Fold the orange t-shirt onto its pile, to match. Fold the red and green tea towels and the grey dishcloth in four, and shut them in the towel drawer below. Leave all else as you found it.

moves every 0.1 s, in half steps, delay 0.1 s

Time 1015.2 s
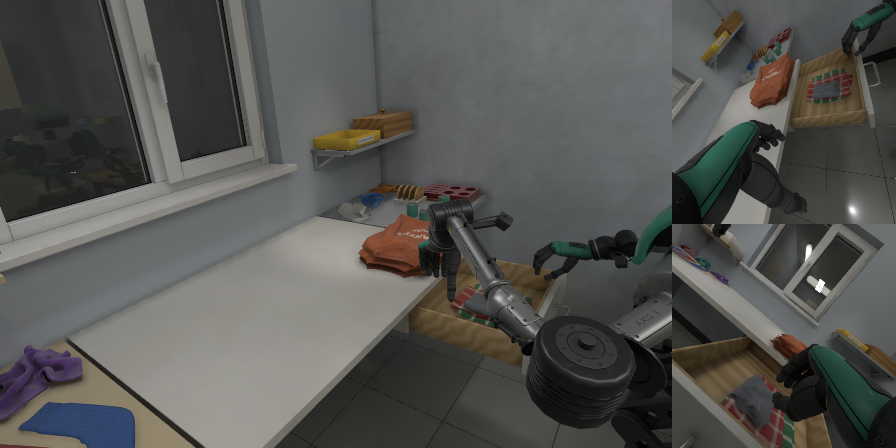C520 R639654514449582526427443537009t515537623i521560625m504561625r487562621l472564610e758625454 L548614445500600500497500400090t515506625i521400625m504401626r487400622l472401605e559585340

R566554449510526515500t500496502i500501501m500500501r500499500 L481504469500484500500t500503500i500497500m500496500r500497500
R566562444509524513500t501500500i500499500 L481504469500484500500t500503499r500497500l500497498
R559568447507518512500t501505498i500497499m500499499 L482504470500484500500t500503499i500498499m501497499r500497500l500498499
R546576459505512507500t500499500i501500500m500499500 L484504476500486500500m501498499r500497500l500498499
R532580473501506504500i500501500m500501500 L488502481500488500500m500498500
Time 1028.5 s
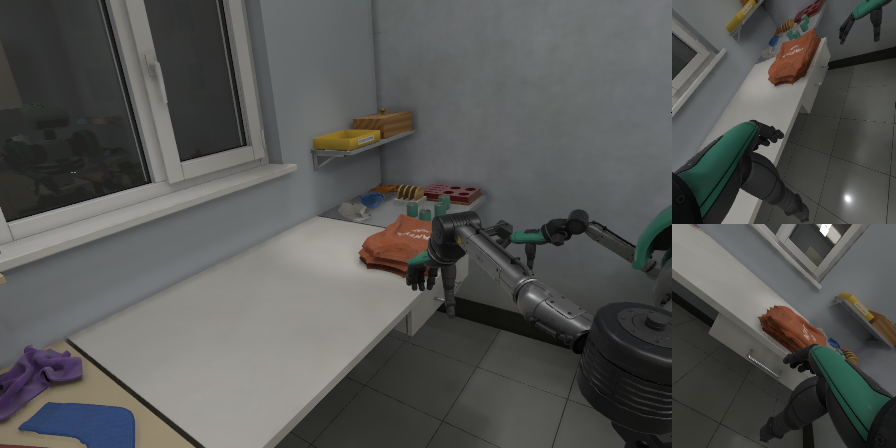C520 R618649530476595518425470559096t515489623i521602626m504605625r487604622l472604603e713647466 L541615435500600500520500402096t515512623i521396625m504394625r487393622l473399604e565575329

Rt500499500
hold
hold
hold
hold
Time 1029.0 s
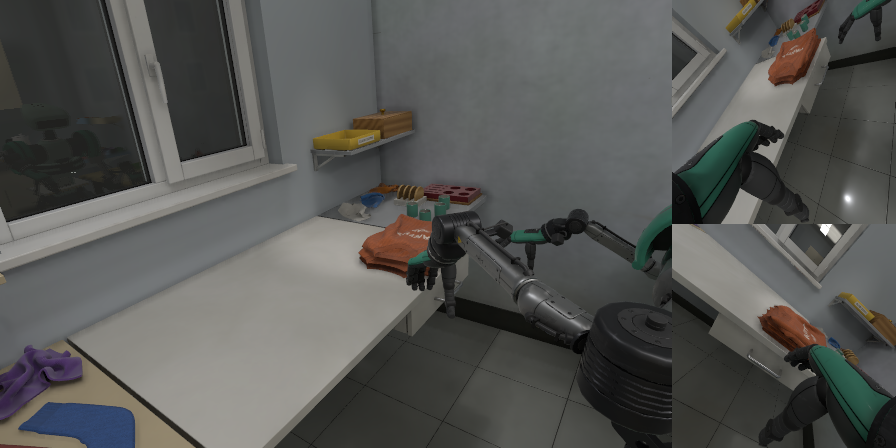C520 R618649530476595519425469559096t515488623i521606624m504607626r487607622l472604602e713647466 L541615435500600500520500402096t515512623i521396625m504394625r487393622l473399604e565575329

hold
hold
hold
hold
hold
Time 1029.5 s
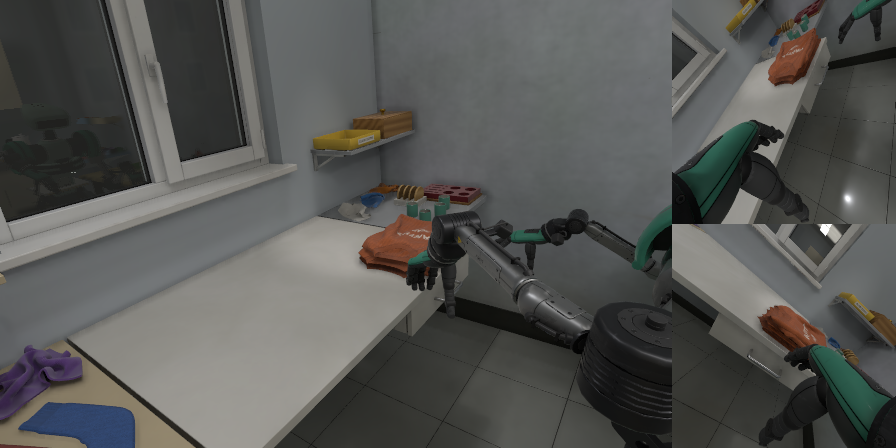C520 R618649530476595519425469559096t515488623i521606624m504607626r487607622l472604602e713647466 L541615435500600500520500402096t515512623i521396625m504394625r487393622l473399604e565575329

hold
hold
hold
hold
hold
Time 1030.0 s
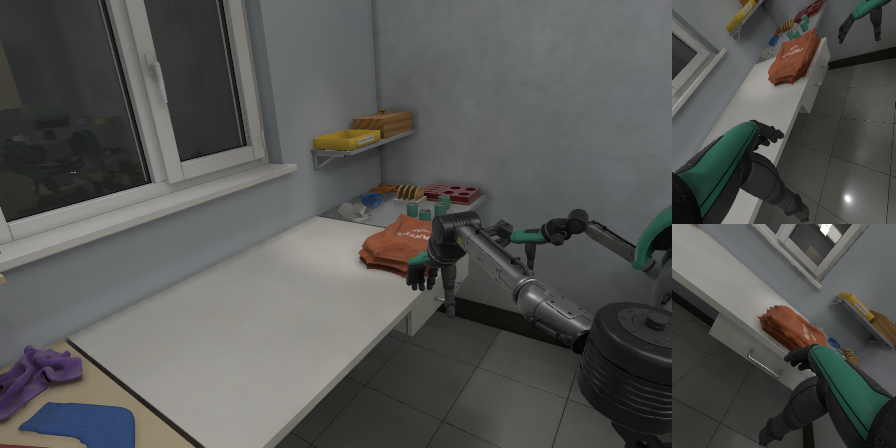C520 R618649530476595519425469559096t515488623i521606624m504607626r487607622l472604602e713647466 L541615435500600500520500402096t515512623i521396625m504394625r487393622l473399604e565575329

done
